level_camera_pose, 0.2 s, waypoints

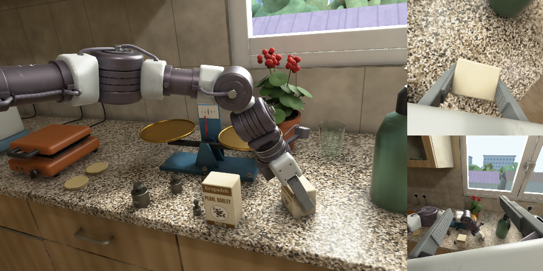R 33 -84 330, 25 7 96, 93 -28 -23, 104. L 174 426 596, 44 89 7, 15 0 -99, 69. Camera 457, -4 39 92, 99 11 0
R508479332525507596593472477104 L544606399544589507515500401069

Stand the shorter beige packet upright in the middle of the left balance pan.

L542603399544589507515500401063
